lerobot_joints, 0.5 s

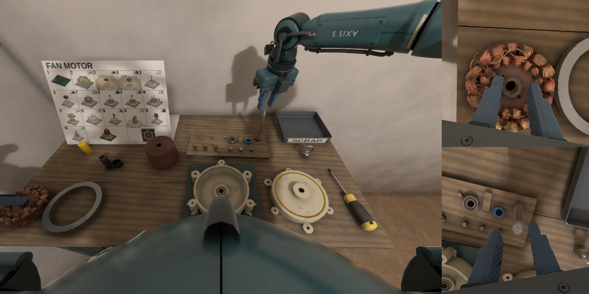R joints 112 27 -117 79 -70 71 22, 567 -147 180, 13 5 -99, 41 -91 0, 30. L joints 105 118 -115 103 -87 59 -28, 295 572 57, 41 -10 -91, -20 -98 2, 28. Torso joints 385. Base. Head 0 49. Camera 107 0 491, 66 0 -75, 0 -100 0
{"right_j1.pos": 111.7, "right_j2.pos": 26.9, "right_j3.pos": -116.6, "right_j4.pos": 78.5, "right_j5.pos": -70.5, "right_j6.pos": 71.4, "right_j7.pos": 21.7, "right_grip.pos": 27, "left_j1.pos": 104.7, "left_j2.pos": 118.1, "left_j3.pos": -114.6, "left_j4.pos": 103.4, "left_j5.pos": -86.8, "left_j6.pos": 58.7, "left_j7.pos": -28.5, "left_grip.pos": 26, "t1.pos": 385.3, "forward.pos": 0.0, "left.pos": 0.0, "turn_left.pos": 0.0, "pan.pos": 0.1, "tilt.pos": 48.6}

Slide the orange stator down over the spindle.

{"right_j1.pos": 107.9, "right_j2.pos": 26.4, "right_j3.pos": -117.8, "right_j4.pos": 78.2, "right_j5.pos": -72.9, "right_j6.pos": 67.6, "right_j7.pos": 22.7, "right_grip.pos": 27, "left_j1.pos": 104.8, "left_j2.pos": 118.1, "left_j3.pos": -114.6, "left_j4.pos": 103.4, "left_j5.pos": -86.8, "left_j6.pos": 58.7, "left_j7.pos": -28.5, "left_grip.pos": 26, "t1.pos": 385.2, "forward.pos": -0.1, "left.pos": -0.1, "turn_left.pos": 0.0, "pan.pos": 0.1, "tilt.pos": 48.6}
